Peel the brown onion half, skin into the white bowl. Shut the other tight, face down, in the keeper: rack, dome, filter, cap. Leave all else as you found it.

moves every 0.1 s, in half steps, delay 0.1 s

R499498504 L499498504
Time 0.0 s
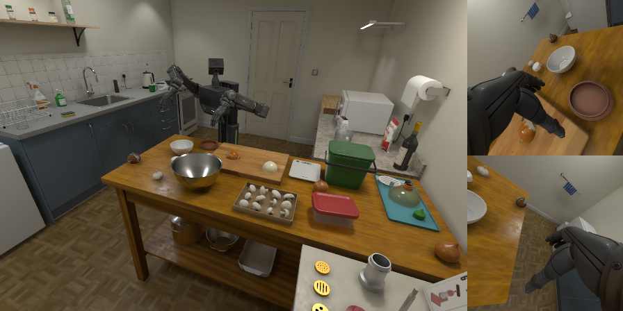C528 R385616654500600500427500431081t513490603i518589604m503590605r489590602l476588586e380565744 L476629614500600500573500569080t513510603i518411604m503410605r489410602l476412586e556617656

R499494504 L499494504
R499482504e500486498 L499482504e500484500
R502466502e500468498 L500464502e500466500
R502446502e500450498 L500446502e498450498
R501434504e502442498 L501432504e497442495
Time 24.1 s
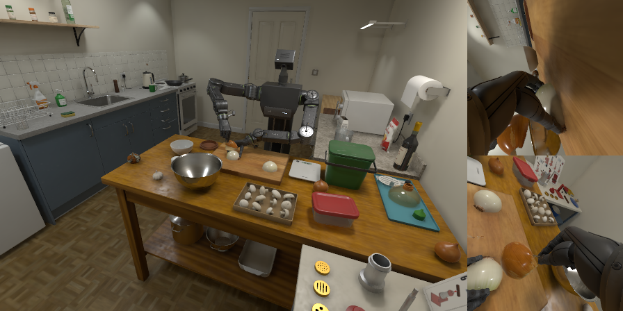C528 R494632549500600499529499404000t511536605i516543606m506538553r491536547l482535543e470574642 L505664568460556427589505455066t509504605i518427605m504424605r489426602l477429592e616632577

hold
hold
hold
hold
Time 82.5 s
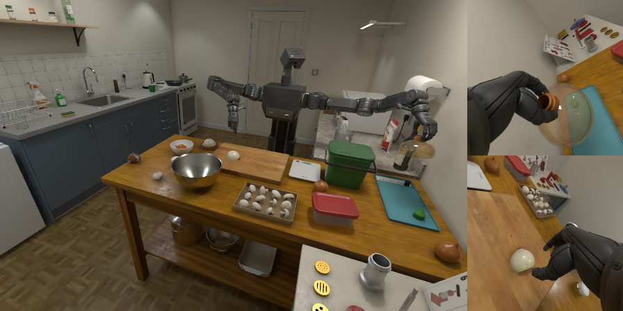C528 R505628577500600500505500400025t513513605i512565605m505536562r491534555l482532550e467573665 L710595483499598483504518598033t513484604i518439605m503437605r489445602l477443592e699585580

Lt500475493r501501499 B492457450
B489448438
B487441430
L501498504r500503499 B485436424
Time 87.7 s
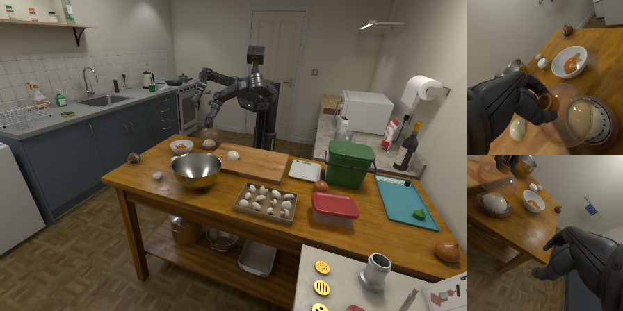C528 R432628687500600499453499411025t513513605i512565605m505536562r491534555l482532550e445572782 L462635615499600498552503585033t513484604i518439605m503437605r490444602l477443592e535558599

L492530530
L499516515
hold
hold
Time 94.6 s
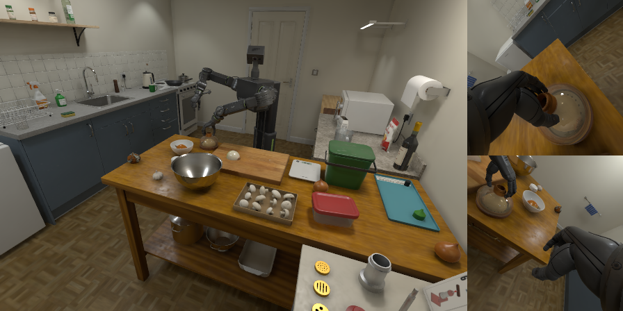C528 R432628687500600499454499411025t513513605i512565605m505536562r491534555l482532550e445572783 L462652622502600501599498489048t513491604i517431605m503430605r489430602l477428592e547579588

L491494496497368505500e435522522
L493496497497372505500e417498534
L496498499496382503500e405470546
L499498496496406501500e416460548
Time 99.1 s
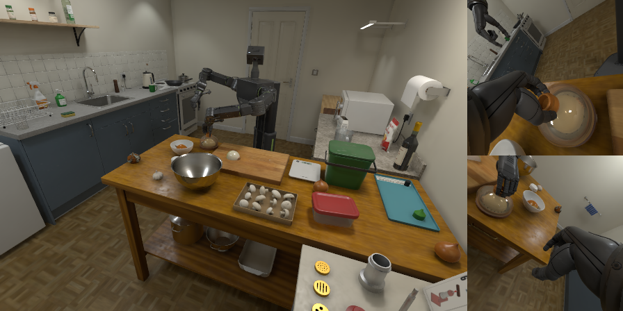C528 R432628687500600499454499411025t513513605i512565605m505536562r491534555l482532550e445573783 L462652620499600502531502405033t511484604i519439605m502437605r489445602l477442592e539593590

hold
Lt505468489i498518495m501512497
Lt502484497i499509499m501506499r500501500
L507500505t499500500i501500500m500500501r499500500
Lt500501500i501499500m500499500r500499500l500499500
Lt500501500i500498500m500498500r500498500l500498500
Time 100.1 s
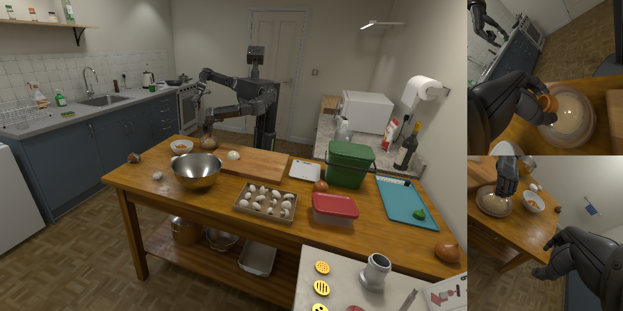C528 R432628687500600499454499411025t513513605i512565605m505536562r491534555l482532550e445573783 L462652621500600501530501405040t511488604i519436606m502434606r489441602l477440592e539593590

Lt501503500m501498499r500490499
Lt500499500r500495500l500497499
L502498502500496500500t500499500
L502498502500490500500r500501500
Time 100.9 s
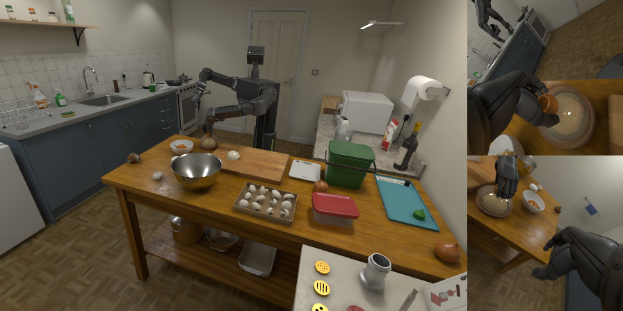C528 R432628687500600499454499411025t513513605i512565605m505536562r491534555l482532550e445573783 L462652621500600501543501410048t512491604i518431606m503430605r490430602l477428591e541592589

L498498502498384500500
L499498504500388502500
L499496506502394502500e508468500
L499498506502390502500e502510500
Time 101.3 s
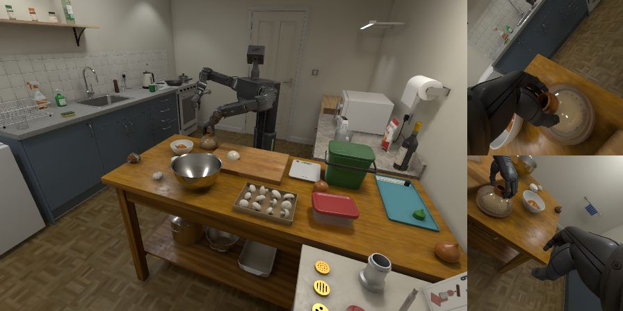C528 R432628687500600499454499411025t513513605i512565605m505536562r491534555l482532550e445572783 L462652621501600499587499451048t512491604i518431606m503430605r490430602l477428591e547583587

L496498501500380502500
L493496497499370504500
L493494495497368505500e439518519
L493494497497370505500e413492534
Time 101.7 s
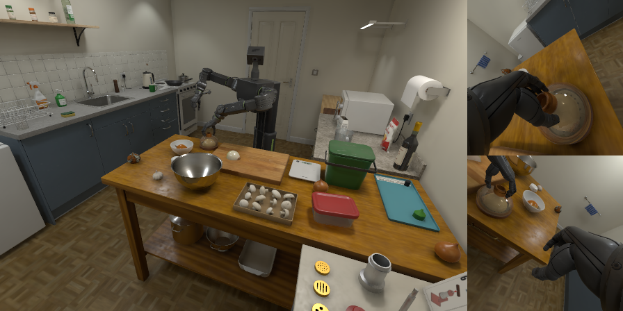C528 R432628687500600499454499411025t513513605i512565605m505536562r491534555l482532550e445573783 L461652621501600501599499514048t512491604i518431606m503430605r490430602l477428591e546585587

L495496497496380503500e400462547
L498498498496402501500e410450549
L499496496498428500500e431454543
L502498498498458500500
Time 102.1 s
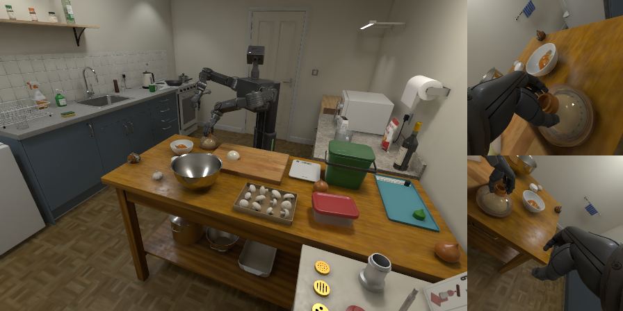C528 R432628687500600499453499411025t513513605i512565605m505536562r491534555l482532550e445572782 L460652621499600500567501574048t512491604i518431606m503430605r490430602l477428591e533581593

L504496497
hold
L504498499500498498500
L502500500
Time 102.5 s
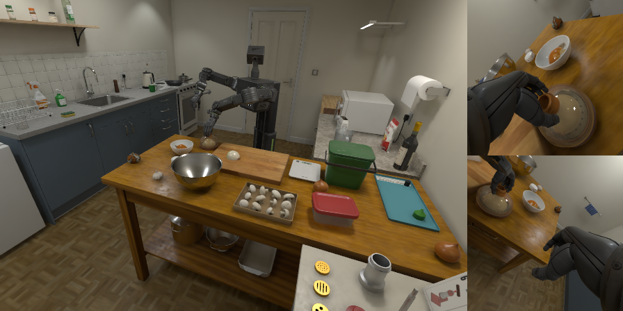C528 R432628687500600499454499411025t513513605i512565605m505536562r491534555l482532550e445572783 L460652620499600499553501585048t512491604i518431606m503430605r490430602l477428591e528578597

hold
hold
Lt500495500i500505500m500505500r500505500l500506500
hold
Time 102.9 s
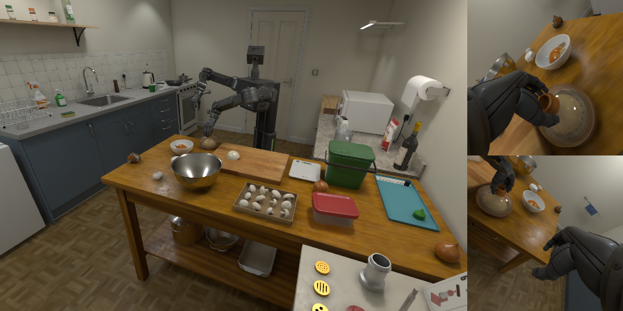C528 R432628687500600499454499411025t513513605i512565605m505536562r491534555l482532550e445572783 L460652620499600499552501585048t512491604i518431606m503430605r490430602l477428591e527578597

Lt500495500i500505500m500505500r500505500l500506500
Lt500496500i500506500m500505500r500505500l500506500
Lt500496500i500506500m500505500r500505500l500506500
Lt500501500i500506500m500502500r500505500l500506500
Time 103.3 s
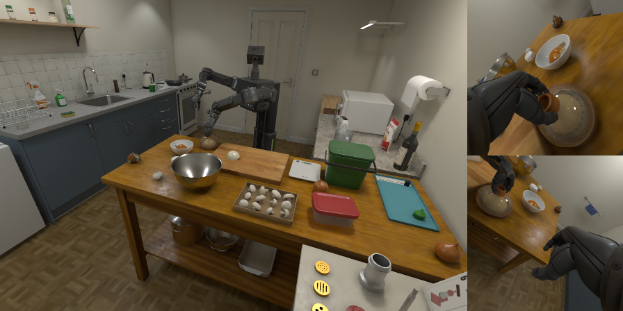C528 R432628687500600499454499411025t513513605i512565605m505536562r491534555l482532550e445572783 L460652620499600499552501585038t513487604i518437606m503436605r490436602l477436591e527578597

Lt501488498i499506498m500502499r500505500l500503500
Lt502475494i499512497m500505499r500503500
Lt503465488i499517494m501508497
Lt503467489m501509498
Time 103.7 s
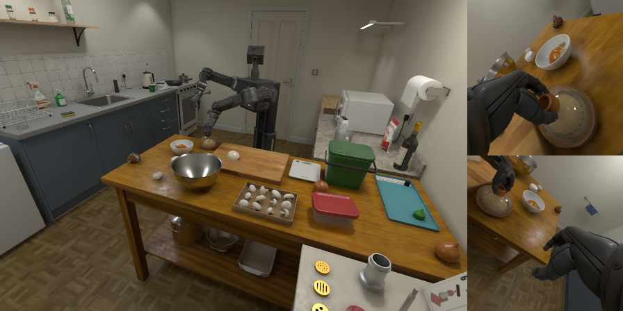C528 R432628687500600499454499411025t513513605i512565605m505536562r491534555l482532550e445572783 L460652620499600499553501585034t513485604i518439605m503437605r490442602l477441591e527578597

L502498500500502502500t503467488i499520494m501512497r500502500l500502500
L502498500500508502500e502486502
L502500500500522500500r500502500e511484496
L504500499500542500500
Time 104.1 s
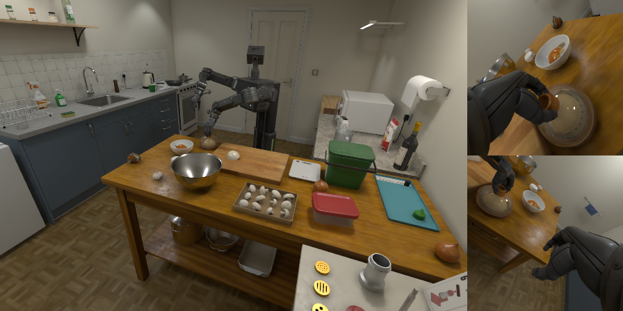C528 R432628687500600499454499411025t513513605i512565605m505536562r491534555l482532550e445572783 L460652621499600499554501584033t513483604i518438605m503437605r490443602l476442591e528578597

L504502501500564500500
L504502501500582500500r500505499e557492470
L504502501500592500500
L505504503500598500500
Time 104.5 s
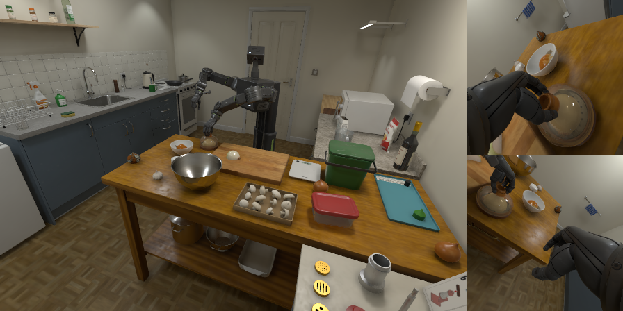C528 R432628687500600499454499411025t513513605i512565605m505536562r491534555l482532550e445572783 L460652621499600499577501564033t513483604i518438605m503437605r489444602l476443591e533576594

L507504503502600500500t501467488r500502499e560510473
L507506503502600500500e552518477
L507508503502598500500e541526481
L509508502502596502500r501504499e524520489
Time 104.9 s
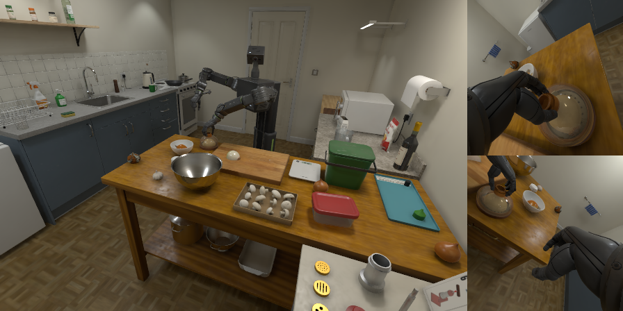C528 R432628687500600499454499411025t513513605i512565605m505536562r491534555l482532550e445572782 L461652621500600500599500513033t513483604i517438605m503437605r489445602l476443591e543576590

L506508501502592502500e514526491
L506508501502588502500e507540492
L504508501502580502500e501556494
L505508503502572502500e495558497
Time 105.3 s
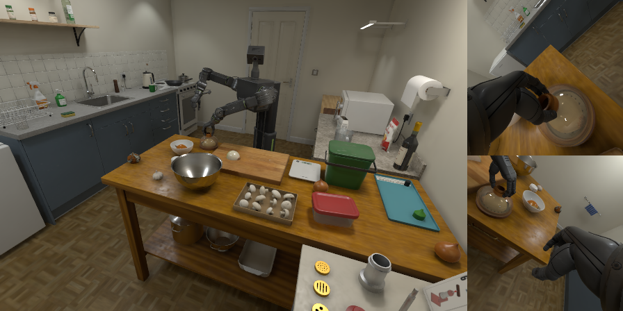C528 R432628687500600499453499411025t513513605i512565605m505536562r491534555l482532550e445572782 L461652621500600500592500461033t512483604i517438605m503437605r489444602l476443591e547579588

L505508503502564500500e488552500
L507508503502560500500e480542504
L507508503502556500500r500502499
L507508503502556500500
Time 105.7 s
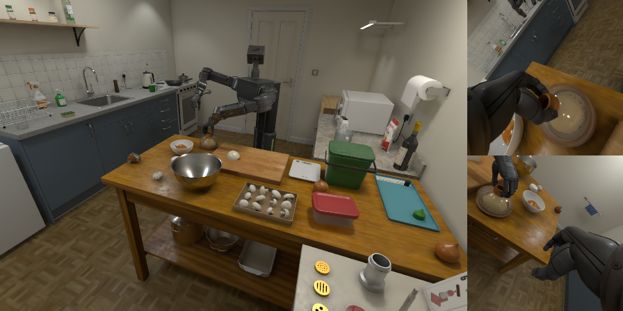C528 R432628687500600499454499411025t513513605i512565605m505536562r491534555l482532550e445572782 L461652621499600501571501429033t514483604i517438605m503437605r489445602l476443591e546587587

L507506505502554498500
L509506504502552498500t495468488i501521494r501500500
L509506504502546498500
L507506503500538500500t490469488i501522494r500501500
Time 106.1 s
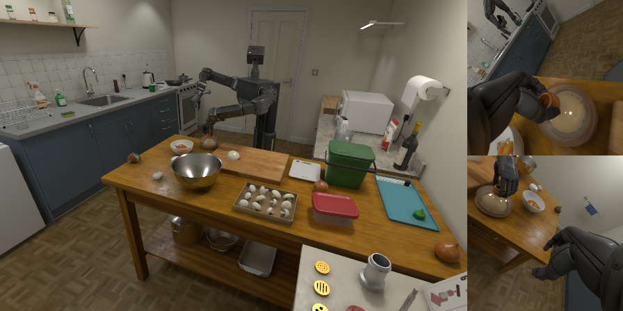C528 R432628687500600499454499411025t513513605i512565605m505536562r491534555l482532550e445572783 L462652621500600501547501412031t520482604i516437605m502438605r489447601l476443591e542591589

L504506501500526500500
L504506499500516500500t489469488
hold
Lt487469488r500499500
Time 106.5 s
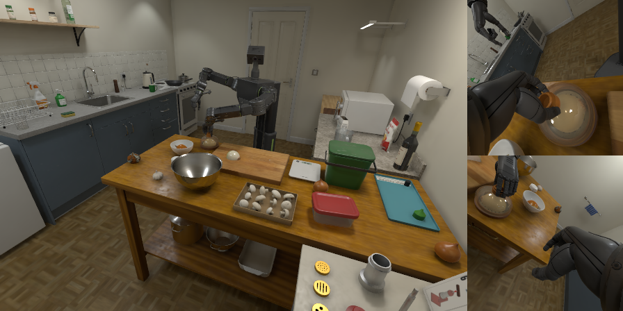C528 R432628687500600499454499411025t513513605i512565605m505536562r491534555l482532550e445572782 L462652621499600502533502405031t521482604i518437605m502438605r489447601l476443591e539593590

Lt486469488
Lt485469488
Lt491473491i499518496m502509497r501501500
Lt496490498i500507499m501504499r500501500
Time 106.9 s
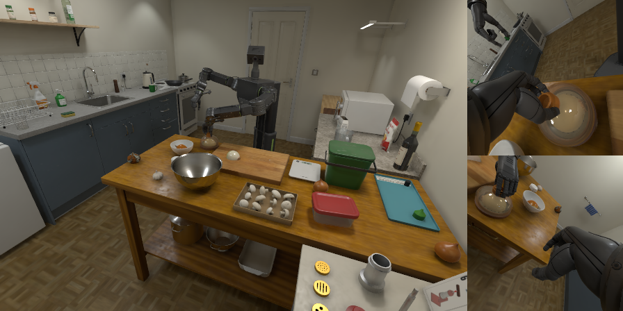C528 R432628687500600499454499411025t513513605i512565605m505536562r491534555l482532550e445572782 L462652621499600502532502405031t519482604i519438605m502438605r489446601l476443591e539593590

Lt502500500i500499500m500501500
Lt501501500i500499500m500499500r500499500l500498500
Lt500502500i500498500m500498500r500498500l500497500
Lt499502500i500498500m500497500r500497500l500496500
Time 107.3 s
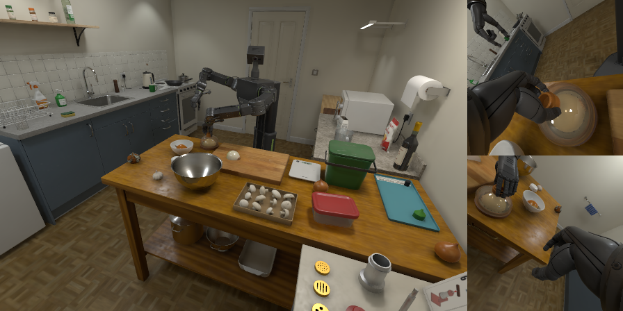C528 R432628687500600499454499411025t513513605i512565605m505536562r491534555l482532550e445572782 L462653621499600501531502405034t522483604i519435606m501437605r489447601l476442591e539593590

Lt499506500i500495500m500495500r500493500l500494500
Lt495511500i499490499m501488500r500484501l500485500
Lt494510500m501486500r500485501
Lt494506500i499496500m502492500r500488500l501491500
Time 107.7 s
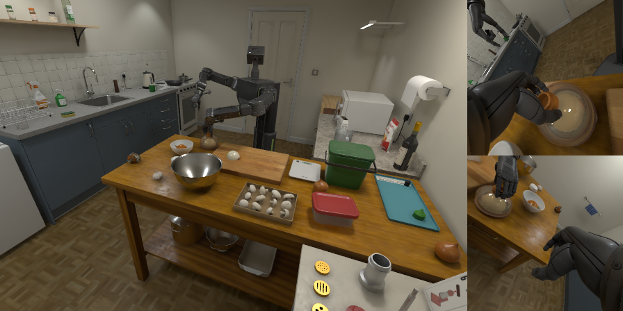C528 R432628687500600499454499411025t513513605i512565605m505536562r491534555l482532550e445572783 L462653621500600502531502405045t520489604i518430606m501431605r489439602l476434592e539593590

Lt496502500m501500500r500494500
Lm501504500l501499500
Lt498500500
L502494502
